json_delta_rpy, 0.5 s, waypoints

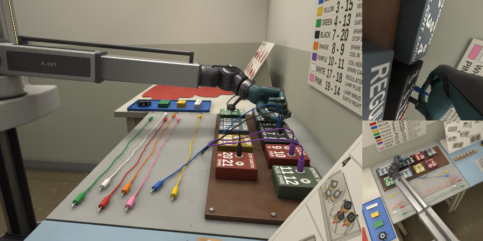R 955 27 69, 26 -88 -41, 95 31 -6, 0, tips 18 37 104, 19 56 103, 7 32 70, -8 29 64, -17 30 57. Base. Camera 829 -762 314, -19 93 -30, 98 20 -2

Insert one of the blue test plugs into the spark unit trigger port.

{"arm": {"position": {"x": -1.8, "y": -1.3, "z": -11.3}, "rotation": {"roll": 1.5, "pitch": -1.4, "yaw": 0.0}, "thumb": {"thumb_x": 3.7, "thumb_y": 21.0, "thumb_z": -16.0}, "index": {"index_x": 4.2, "index_y": -16.6, "index_z": -12.7}, "middle": {"middle_x": 0.0, "middle_y": 0.0, "middle_z": -0.1}, "ring": {"ring_x": 0.0, "ring_y": 0.0, "ring_z": -0.2}, "little": {"little_x": 0.9, "little_y": 0.1, "little_z": 0.2}}, "base": {"forward": -0.3, "left": 0.1, "turn_left": 0.0}}
